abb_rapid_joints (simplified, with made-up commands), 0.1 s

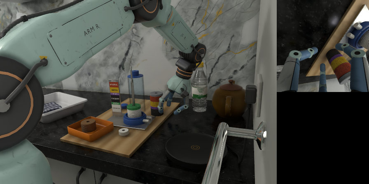R joints 30 56 61 27 64 -113, 580 -241 45, 11 34 -93, 33 88 36, 63, tips 0 -25 147, 41 24 147, -41 23 147. Torso joints 286. Base. Camera -265 -252 369, 95 16 -28, 14 -99 -7
MoveAbsJ [29.7,55.8,60.6,26.8,64.5,-112.7], v10, fine, tool0;
g_MoveTo 63.0;
Set_thumb [0.0,-24.8,146.6];
Set_index [40.5,23.6,146.9];
Set_middle [-40.7,23.1,147.0];
Set_torso [286.0];
Set_base [0.0,0.0,0.0];

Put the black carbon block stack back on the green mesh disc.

MoveAbsJ [29.2,57.1,57.9,26.8,65.1,-111.6], v150, fine, tool0;
g_MoveTo 63.2;
Set_index [40.7,23.6,146.9];
Set_middle [-40.7,23.8,147.7];
